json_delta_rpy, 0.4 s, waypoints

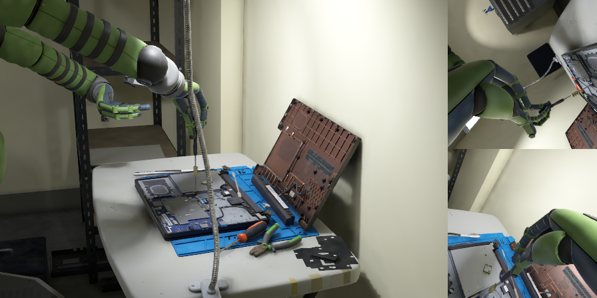R 644 -341 189, 25 18 -95, 67 68 30, 1, tips 16 33 147, 23 50 142, 5 49 141. L 544 -147 200, 78 -62 0, 62 78 1, 27, tips 15 -20 147, 23 -62 144, 6 -62 143. Camera 354 -1687 597, 25 92 -31, 97 -26 0

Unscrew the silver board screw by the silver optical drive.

{"right": {"position": {"x": 1.2, "y": 1.4, "z": 6.1}, "rotation": {"roll": 0.4, "pitch": -0.1, "yaw": -9.0}, "grip": 0.00, "thumb": {"thumb_x": 0.6, "thumb_y": 15.2, "thumb_z": -1.4}, "index": {"index_x": -2.7, "index_y": -11.1, "index_z": -5.2}, "middle": {"middle_x": 0.2, "middle_y": -8.4, "middle_z": -4.5}}, "left": {"position": {"x": 0.4, "y": -0.3, "z": -0.3}, "thumb": {"thumb_x": -0.1, "thumb_y": -0.2, "thumb_z": 0.0}, "index": {"index_x": 0.0, "index_y": 0.5, "index_z": 0.0}, "middle": {"middle_x": 0.0, "middle_y": -0.1, "middle_z": 0.0}}}
